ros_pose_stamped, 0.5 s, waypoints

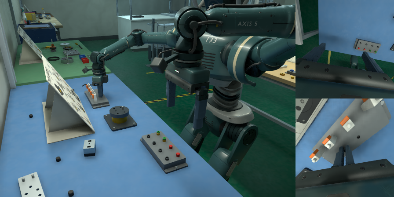R 470 -396 35, 0 0 -100, -50 -87 0, 7. L 441 370 291, 0 0 -100, 0 -100 0, 110. Base. Camera 731 790 556, -38 -82 -42, -91 42 1
right_pose: {position: {x: 0.4695, y: -0.3963, z: 0.0348}, orientation: {x: -0.966, y: 0.259, z: 0.000, w: 0.001}}
right_gripper: {position: 0.0068}
left_pose: {position: {x: 0.4405, y: 0.3699, z: 0.2906}, orientation: {x: -1.000, y: -0.001, z: 0.000, w: 0.000}}
left_gripper: {position: 0.1100}
base: {forward: 0.0000, left: 0.0000, turn_left: 0.000}

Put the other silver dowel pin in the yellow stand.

right_pose: {position: {x: 0.4691, y: -0.3879, z: 0.0653}, orientation: {x: -0.966, y: 0.259, z: 0.000, w: 0.001}}
right_gripper: {position: 0.0000}
base: {forward: 0.0000, left: -0.0002, turn_left: 0.000}
